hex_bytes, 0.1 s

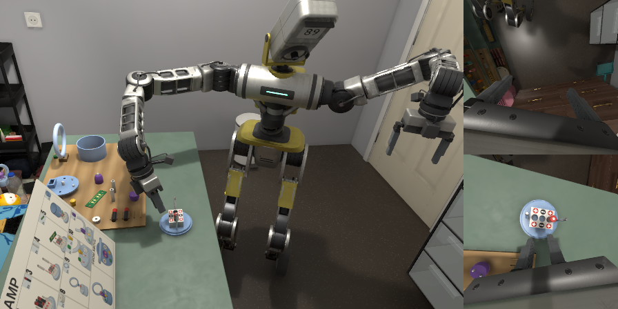R -160 720 754, 35 93 -8, 51 -26 -82, 27. L 537 465 753, 0 100 0, 98 0 -22, 110. Base. Camera 798, 5 56 83, 100 -9 0

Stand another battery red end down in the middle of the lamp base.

79878E8058EA80D63DC19800800800800800800000800800800
